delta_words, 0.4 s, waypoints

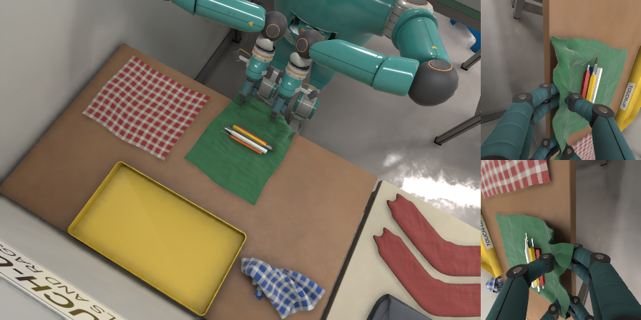R 70 831 476, -25 86 -44, 43 50 75, 0, tips 0 -7 143, 12 3 144, -12 4 144. L 161 832 424, -25 86 -45, -42 -52 -74, 0, tips 0 7 144, 12 -4 145, -12 -4 146. Base. Camera 1669, 6 95 32, 100 -7 0

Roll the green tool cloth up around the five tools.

R left 1 up 1 near 1 tipaway 0t500519489i500487493m500486493 L up 1 near 1 tipaway 0t500487494i500510496m500512495 B500500500
